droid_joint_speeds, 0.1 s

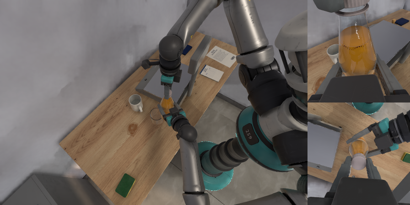R joints -19 134 27 122 -54 70 68, 318 -219 369, 1 0 -100, 41 91 1, 32. L joints 64 16 -90 112 -145 37 -145, 323 -233 244, 20 -85 -48, -97 -24 1, 60. Torso joints 297. Camera 389 118 893, -1 -50 -87, -99 12 -6

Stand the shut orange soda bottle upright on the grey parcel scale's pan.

[-0.04, 0.02, 0.05, -0.04, 0.02, 0.06, 1.92, 0.66, 0.02, 0.00, 0.00, 0.00, 0.02, 0.00, 0.00, 0.34, -0.006]
